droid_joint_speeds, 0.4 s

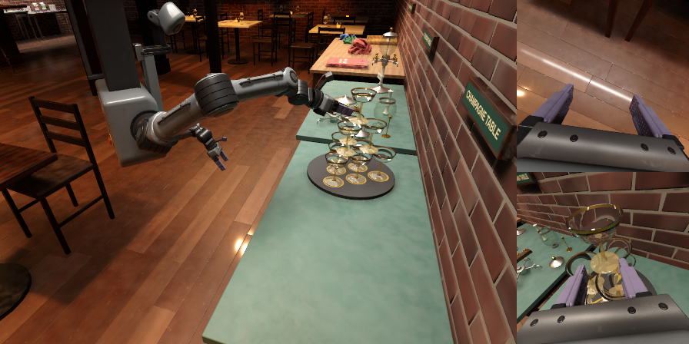R joints -29 130 30 98 -33 -17 -41, 693 -433 1045, 90 -17 -39, -18 -98 0, 52. L joints -1 25 0 104 -66 -50 -136, 469 254 531, 42 -25 -87, -54 -84 -2, 94. Torso joints 170. Base. Camera -103 -1234 1450, 40 75 -53, 88 -48 -1

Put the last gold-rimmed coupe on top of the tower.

[0.45, -0.28, -0.06, 0.53, -0.35, -0.14, 0.08, 0.44, 0.00, 0.00, 0.00, 0.00, 0.00, 0.00, 0.00, 0.00, 0.000, 0.000, 0.000, 0.000]
